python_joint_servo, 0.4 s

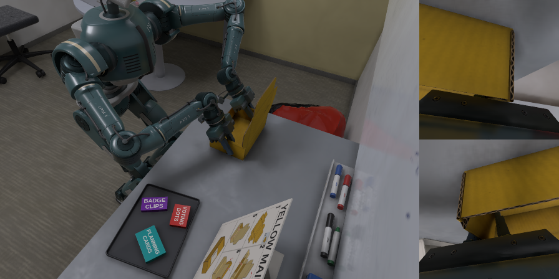R joints 66 25 -76 100 39 -86 71, 541 -65 775, 54 0 -84, 1 100 0, 25. L joints 101 33 -124 109 41 -58 98, 551 137 777, 68 0 -73, 2 100 1, 9. Torso joints 258. Base. Camera 773 -712 1531, -31 62 -72, 88 47 3
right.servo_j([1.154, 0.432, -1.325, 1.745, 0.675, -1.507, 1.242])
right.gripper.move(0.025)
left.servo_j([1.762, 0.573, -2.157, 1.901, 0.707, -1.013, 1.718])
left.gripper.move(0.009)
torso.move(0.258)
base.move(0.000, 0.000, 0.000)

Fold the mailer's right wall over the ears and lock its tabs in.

right.servo_j([1.153, 0.451, -1.314, 1.749, 0.692, -1.500, 1.232])
right.gripper.move(0.000)
left.servo_j([1.731, 0.560, -2.167, 1.896, 0.635, -1.035, 1.767])
left.gripper.move(0.000)
